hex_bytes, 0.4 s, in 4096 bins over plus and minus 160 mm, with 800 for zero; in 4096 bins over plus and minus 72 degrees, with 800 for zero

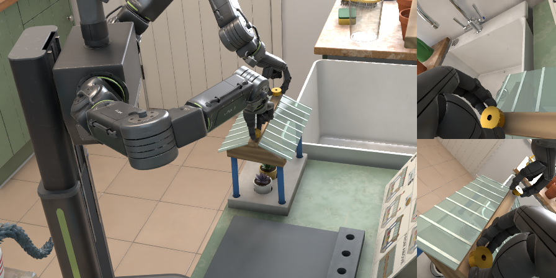R 43 807 1296, 0 100 0, 24 0 97, 23, tips 12 22 104, 20 56 105, 5 57 105, -8 33 55, -18 33 50. L 113 806 1497, 0 100 0, -95 0 -31, 22, tips 13 -22 104, 20 -57 105, 5 -57 105, -8 -34 55, -18 -33 50. Base. Camera 1043, -5 53 84, 100 8 0

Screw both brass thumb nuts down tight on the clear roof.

806802809815803C9CEF27FF85D7EF7F27C37F88037BB7EC8008027DC7FB7FA7E77F78058127FA7F9CCAEDD8037CD7F37FA8327FA7FF8348008018017DF80A7FF7ED800800800
